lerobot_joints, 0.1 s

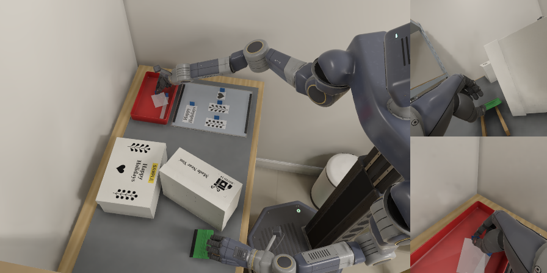R joints 60 70 -105 34 55 -34 104, 579 -653 39, 50 9 -86, -2 -99 -12, 0, tips 15 39 124, 17 54 126, 6 44 69, -10 41 61, -21 40 55. L joints -5 -9 6 100 64 -40 -55, 476 77 83, 41 -46 -79, -76 31 -57, 20, tips 15 -30 124, 22 -64 126, 4 -64 125, -12 -65 121, -27 -67 109. Torso joints 676. Base. Camera 587 380 1209, -12 -53 -84, -98 21 1
{"right_j1.pos": 60.2, "right_j2.pos": 70.4, "right_j3.pos": -105.2, "right_j4.pos": 34.3, "right_j5.pos": 55.2, "right_j6.pos": -33.6, "right_j7.pos": 103.9, "right_grip.pos": 0, "right_thumb_x.pos": 15.3, "right_thumb_y.pos": 39.4, "right_thumb_z.pos": 124.4, "right_index_x.pos": 17.0, "right_index_y.pos": 53.7, "right_index_z.pos": 125.8, "right_middle_x.pos": 6.4, "right_middle_y.pos": 43.7, "right_middle_z.pos": 68.5, "right_ring_x.pos": -9.6, "right_ring_y.pos": 41.2, "right_ring_z.pos": 61.0, "right_little_x.pos": -21.3, "right_little_y.pos": 40.1, "right_little_z.pos": 55.1, "left_j1.pos": -4.6, "left_j2.pos": -9.4, "left_j3.pos": 6.3, "left_j4.pos": 100.2, "left_j5.pos": 64.1, "left_j6.pos": -40.3, "left_j7.pos": -54.7, "left_grip.pos": 20, "left_thumb_x.pos": 14.8, "left_thumb_y.pos": -29.5, "left_thumb_z.pos": 124.1, "left_index_x.pos": 21.6, "left_index_y.pos": -64.4, "left_index_z.pos": 125.6, "left_middle_x.pos": 4.4, "left_middle_y.pos": -64.0, "left_middle_z.pos": 125.0, "left_ring_x.pos": -12.4, "left_ring_y.pos": -64.7, "left_ring_z.pos": 121.3, "left_little_x.pos": -27.1, "left_little_y.pos": -66.8, "left_little_z.pos": 108.8, "t1.pos": 675.7, "forward.pos": 0.0, "left.pos": 0.0, "turn_left.pos": 0.0}

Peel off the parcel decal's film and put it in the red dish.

{"right_j1.pos": 60.2, "right_j2.pos": 70.4, "right_j3.pos": -105.3, "right_j4.pos": 34.4, "right_j5.pos": 55.0, "right_j6.pos": -33.7, "right_j7.pos": 104.2, "right_grip.pos": 0, "right_thumb_x.pos": 16.3, "right_thumb_y.pos": 35.4, "right_thumb_z.pos": 124.4, "right_index_x.pos": 17.0, "right_index_y.pos": 58.2, "right_index_z.pos": 125.8, "right_middle_x.pos": 6.4, "right_middle_y.pos": 43.7, "right_middle_z.pos": 68.4, "right_ring_x.pos": -9.8, "right_ring_y.pos": 41.3, "right_ring_z.pos": 61.2, "right_little_x.pos": -21.0, "right_little_y.pos": 40.1, "right_little_z.pos": 55.0, "left_j1.pos": -4.6, "left_j2.pos": -9.4, "left_j3.pos": 6.3, "left_j4.pos": 100.2, "left_j5.pos": 64.1, "left_j6.pos": -40.3, "left_j7.pos": -54.7, "left_grip.pos": 20, "left_thumb_x.pos": 15.5, "left_thumb_y.pos": -28.9, "left_thumb_z.pos": 124.3, "left_index_x.pos": 21.5, "left_index_y.pos": -64.5, "left_index_z.pos": 125.6, "left_middle_x.pos": 4.4, "left_middle_y.pos": -63.7, "left_middle_z.pos": 124.9, "left_ring_x.pos": -12.4, "left_ring_y.pos": -64.8, "left_ring_z.pos": 121.3, "left_little_x.pos": -27.2, "left_little_y.pos": -66.9, "left_little_z.pos": 108.8, "t1.pos": 675.7, "forward.pos": -0.1, "left.pos": -0.2, "turn_left.pos": 0.0}
